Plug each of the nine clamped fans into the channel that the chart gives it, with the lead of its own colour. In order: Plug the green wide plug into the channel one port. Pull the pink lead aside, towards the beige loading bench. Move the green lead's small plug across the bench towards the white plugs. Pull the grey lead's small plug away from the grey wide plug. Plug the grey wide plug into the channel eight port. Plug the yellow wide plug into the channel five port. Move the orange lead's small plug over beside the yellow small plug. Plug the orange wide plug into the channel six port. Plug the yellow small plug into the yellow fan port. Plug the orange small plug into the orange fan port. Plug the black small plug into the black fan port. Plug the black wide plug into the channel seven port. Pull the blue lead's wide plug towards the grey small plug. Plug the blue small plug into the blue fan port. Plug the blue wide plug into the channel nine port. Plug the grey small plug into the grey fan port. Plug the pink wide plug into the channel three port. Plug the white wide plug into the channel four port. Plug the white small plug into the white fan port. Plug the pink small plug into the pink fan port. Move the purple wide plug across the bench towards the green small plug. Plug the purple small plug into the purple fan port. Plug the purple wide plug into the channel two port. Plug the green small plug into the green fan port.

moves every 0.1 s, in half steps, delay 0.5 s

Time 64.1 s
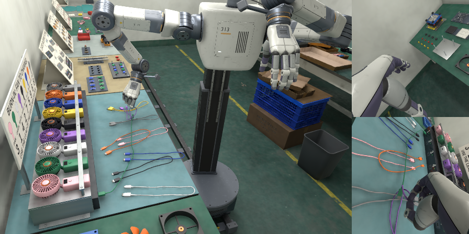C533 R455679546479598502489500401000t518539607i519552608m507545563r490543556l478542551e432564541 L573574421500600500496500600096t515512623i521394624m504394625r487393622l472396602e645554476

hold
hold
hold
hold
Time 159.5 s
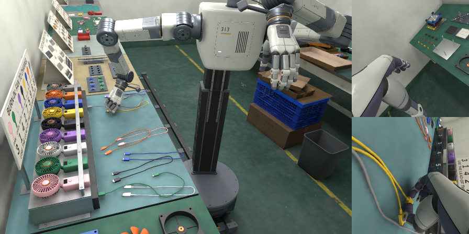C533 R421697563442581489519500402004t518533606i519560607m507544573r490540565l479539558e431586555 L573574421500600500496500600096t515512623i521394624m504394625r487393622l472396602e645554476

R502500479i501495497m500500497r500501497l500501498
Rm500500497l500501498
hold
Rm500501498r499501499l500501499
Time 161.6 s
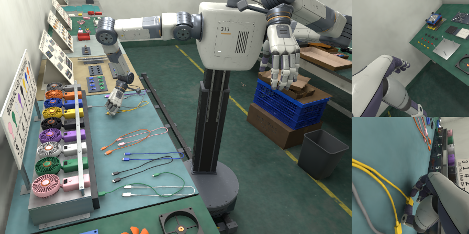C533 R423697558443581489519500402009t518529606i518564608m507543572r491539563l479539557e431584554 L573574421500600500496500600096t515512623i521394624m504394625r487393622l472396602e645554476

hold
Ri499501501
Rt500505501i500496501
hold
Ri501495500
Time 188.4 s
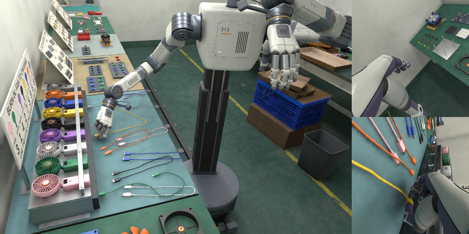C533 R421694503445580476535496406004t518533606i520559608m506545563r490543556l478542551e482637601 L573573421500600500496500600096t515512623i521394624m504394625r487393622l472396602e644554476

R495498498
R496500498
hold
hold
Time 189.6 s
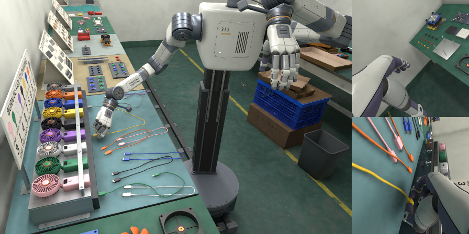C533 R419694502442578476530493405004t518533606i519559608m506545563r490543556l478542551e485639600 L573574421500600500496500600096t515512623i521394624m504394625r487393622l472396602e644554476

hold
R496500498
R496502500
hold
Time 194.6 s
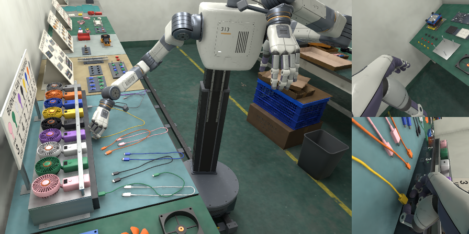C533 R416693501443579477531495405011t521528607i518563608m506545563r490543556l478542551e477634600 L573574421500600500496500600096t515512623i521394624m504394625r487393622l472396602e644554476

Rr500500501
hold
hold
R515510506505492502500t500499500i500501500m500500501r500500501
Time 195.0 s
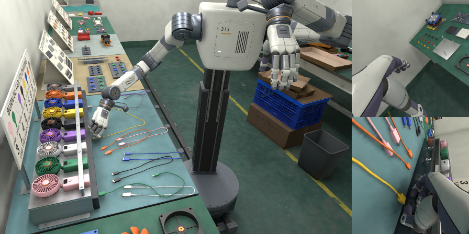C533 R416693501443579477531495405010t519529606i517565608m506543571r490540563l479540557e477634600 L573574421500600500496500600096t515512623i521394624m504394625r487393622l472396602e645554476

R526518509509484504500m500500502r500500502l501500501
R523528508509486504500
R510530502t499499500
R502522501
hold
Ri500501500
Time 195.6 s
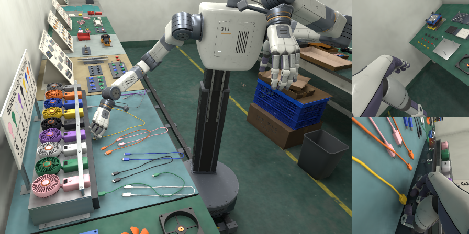C533 R417694501443579477533497406011t518528606i517566608m506543572r490540564l478539559e477634600 L573574421500600500496500600096t515512623i521394624m504394625r487393622l472396602e645554476

Ri500502500
Ri500502501
Rt501504501i501496501
hold
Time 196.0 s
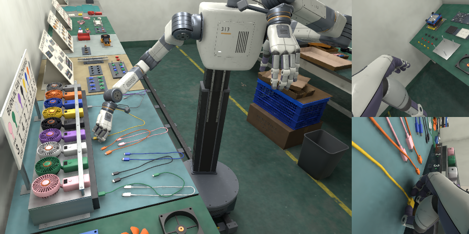C533 R419698502442578477537500407012t517527606i517565607m506543574r490540566l479539559e476633600 L573573421500600500496500600096t515512623i521394624m504394625r487393622l472396602e644554476

Rt501504500
Rt500503500i500495500
Ri500495500
Rt500498500
Ri501494500
hold
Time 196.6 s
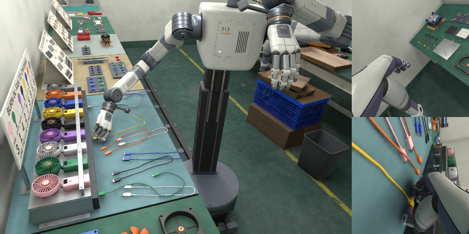C533 R419698502443578477537500407008t517530607i518564608m506543574r490540566l479539559e476633600 L573574421500600500496500600096t515512623i521394624m504394625r487393622l472396602e645554476

Rt500498500
Ri501494499
Ri501494499
Ri501494499
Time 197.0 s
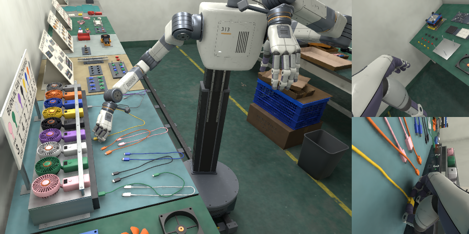C533 R420698501443578476538500407007t517531607i518563608m506543574r490540566l479539559e476633600 L573574421500600500496500600096t515512623i521394624m504394625r487393622l472396602e645554476

Ri501494499
hold
Ri501494500
Rt501503499i501497498
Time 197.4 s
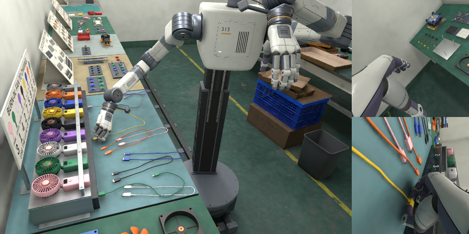C533 R420698501443578476538499407008t517529606i518561609m506543574r490540566l479539559e476633600 L573574421500600500496500600096t515512623i521394624m504394625r487393622l472396602e645554476

Rt501509496i502492495m500500498r500500498l500500498
Rt502514494i503487492m500500497r500500497
Rt501514494i503484491m500500497r500500497l501500497
Rm500500497r500500497
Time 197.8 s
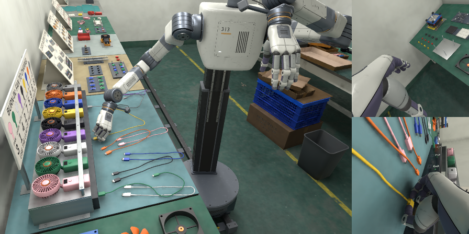C533 R420698501443579476538499407007t517528606i518558608m506543574r490540566l479539559e476633600 L573574421500600500496500600096t515512623i521394624m504394625r487393622l472396602e645554476

Rm500500497r500500497l501501497
Rt501513493m500500497r500500497
Rm500500497r500500497l500500498
Rm500500497r500501497l500500498
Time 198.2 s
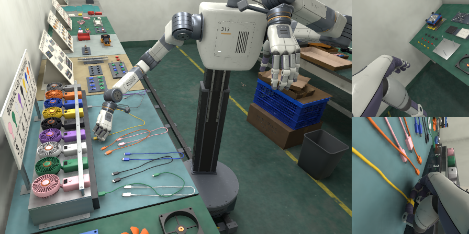C533 R420698501443579476538500407004t518532606i518559608m506543571r490540563l479539558e476633600 L573574421500600500496500600096t515512623i521394624m504394625r487393622l472396602e644554476

R504506506
R510500507m500501497l500501498
R518492510r499501498
R522484510
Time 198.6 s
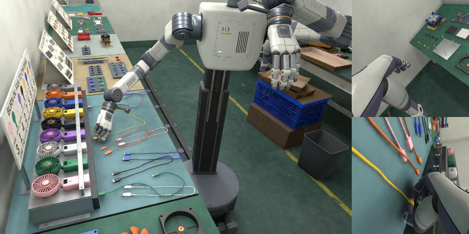C533 R420698502443579477538500407003t518532606i518559608m506543568r490540560l479540554e476633600 L573574421500600500496500600096t515512623i521394624m504394625r487393622l472396602e644554476

R521470507t500511494m500501499r500501499l500501499
R517464505t499506496i502488493r500501499
R509474504t499504497i502490494l500501499
R504488502r500501499
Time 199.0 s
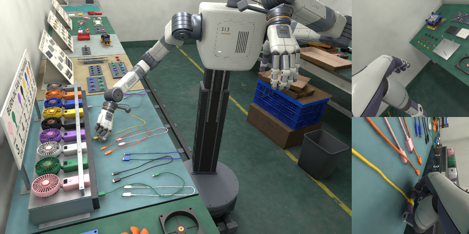C533 R421697502443579477538500407004t518533606i518559609m506544564r490541557l479540552e477633602 L573574421500600500496500600096t515512623i521394624m504394625r487393622l472396602e644554476

hold
hold
hold
R491506496500506500500t499506496i502488493
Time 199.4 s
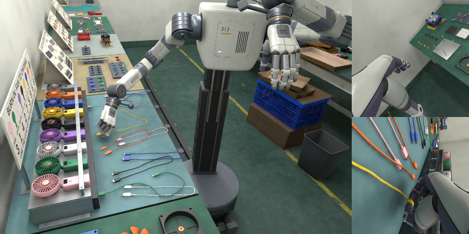C533 R424692504443579477537500407004t518532607i518559609m506545563r490542556l478541551e480632604 L573573421500600500496500600096t515512623i521394624m504394625r487393622l472396602e644554476

R483512495499512497500t499507496i503487492
R479514493499514497500
R483510495501512498500
R489506495500508500500
hold
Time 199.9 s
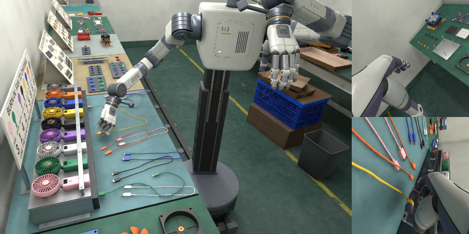C533 R425691504443579477537500407004t518532607i518559609m506545563r490543555l478542550e480632605 L573574421500600500496500600096t515512623i521394624m504394625r487393622l472396602e644554476

R500500500500502500500
hold
R500500500
Rt502507495i498489493
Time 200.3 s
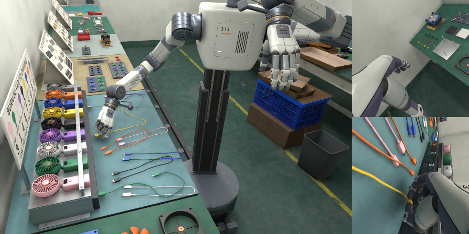C533 R421693503442580481530500405004t517533607i523558609m506545563r490543555l478542550e482636601 L573574421500600500496500600096t515512623i521394624m504394625r487393622l472396602e645554476

R500500500496498500500
R500500500487496501500e492486514
R499500502480494500500
R499500502476494500500
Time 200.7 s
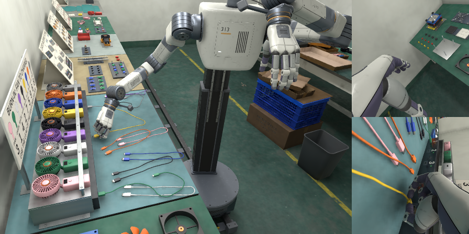C533 R421694503442580483528500404003t516533607i523557609m506545563r490543555l478542550e483637601 L573574421500600500496500600096t515512623i521394624m504394625r487393622l472396602e645554476

R498500504478494501500e473464521
R498500505478494501500
R498500504482496501500t503507495i499488492
R498498499488498502500
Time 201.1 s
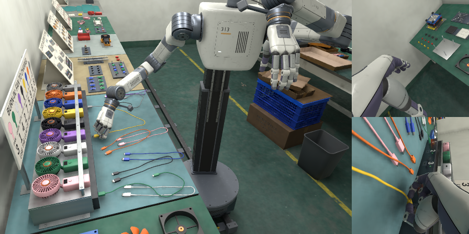C533 R421694502442579479529497404003t517533607i522558609m506545563r490543555l478542550e482636602 L573574421500600500496500600096t515512623i521394624m504394625r487393622l472396602e645554476

hold
hold
R498502499
hold
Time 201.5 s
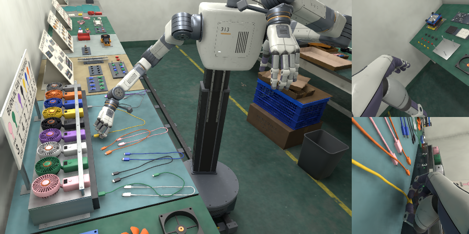C533 R421694503443575466533483407003t517533607i522558609m506545563r490543555l478542550e478630605 L573573421500600500496500600096t515512623i521394624m504394625r487393622l472396602e644554476

hold
R500500500501500503500
R500500500502502505500
hold
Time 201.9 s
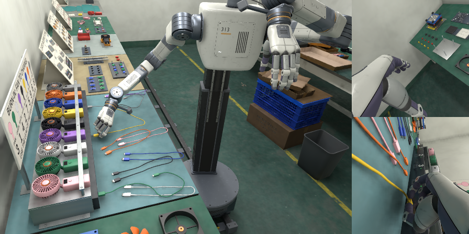C533 R420693502443572461534478409004t518533607i521558609m506545563r490543555l478542550e482634604 L573574421500600500496500600096t515512623i521394624m504394625r487393622l472396602e644554476

R498500499501502503500
R496500498
R495500498
hold
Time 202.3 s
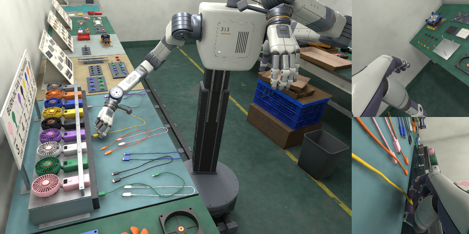C533 R420693502443572462534479409004t518533607i521558609m506545563r490543555l478542550e482634604 L573574421500600500496500600096t515512623i521394624m504394625r487393622l472396602e644554476

R495500498
R494500499t502510494i500486491
R493502501t502512493i501484489
R493502501t502514492i501483488
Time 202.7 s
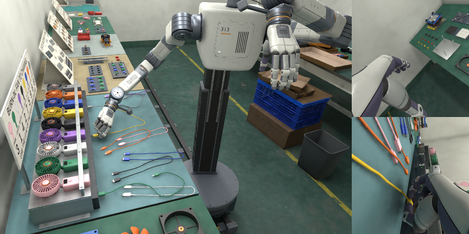C533 R420693502441571463534480408004t519533607i521558609m506545563r490543555l478542550e481633604 L573574421500600500496500600096t515512623i521394624m504394625r487393622l472396602e644554476

Rt502516490i503481486
R491500500t502518488i504480485
R489502500t502519488i504479485
Ri505479485
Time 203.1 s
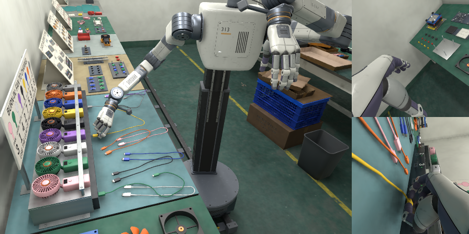C533 R419693502441571463534480408004t519533607i521558609m506545563r490543555l478542550e481633604 L573574421500600500496500600096t515512623i521394624m504394625r487393622l472396602e644554476

hold
hold
hold
hold
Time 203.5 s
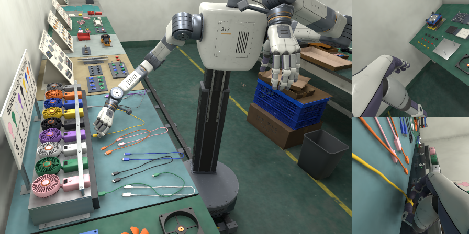C533 R419693502441571463534480408004t519532607i518558609m506545563r490543555l478542550e481634604 L573574421500600500496500600096t515512623i521394624m504394625r487393622l472396602e645554476

R491502500504502502500
R494500499507500503500
R496498494511498505500e495500496
R495500496515500505500e537540479
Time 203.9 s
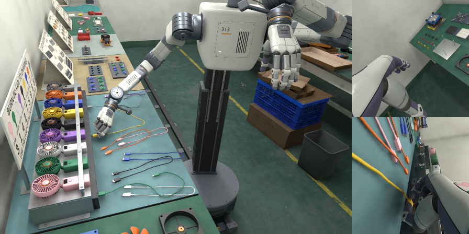C533 R419693502441571463534480408004t520532607i518558609m506545563r490543555l478542550e481634604 L574574421500600500496500600096t515512623i521394624m504394625r487393622l472396602e644554476

R495502498519502506500e546550474
R494502499521502507500
R494502499521502507500
R494502499519502506500
